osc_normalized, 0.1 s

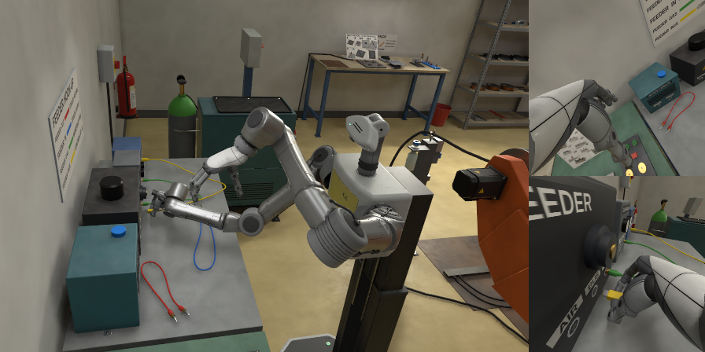R 768 -515 907, 48 -4 -88, -1 -100 4, 3, tips 17 36 122, 20 61 123, 7 48 68, -11 47 60. L 579 142 1406, 0 0 -100, -100 0 0, 104, tips 9 10 133, 25 -112 135, 6 -113 135, -11 -113 131. Base. Camera 740 1125 2019, -25 -84 -48, -97 23 9

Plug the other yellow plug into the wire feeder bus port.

[0.002, -0.001, -0.002, 0.000, 0.000, 0.000, 1.00, -0.006, -0.022, 0.012, -0.005, 0.021, 0.021, 0.000, 0.005, -0.007, 0.000, 0.000, 0.000, 0.000, 0.000, 0.000, 0.000, 0.000, 0.000, -1.00, 0.000, 0.000, 0.000, 0.000, 0.000, 0.000, 0.000, 0.000, 0.000, 0.000, 0.000, 0.000, 0.000, 0.000, 0.000]
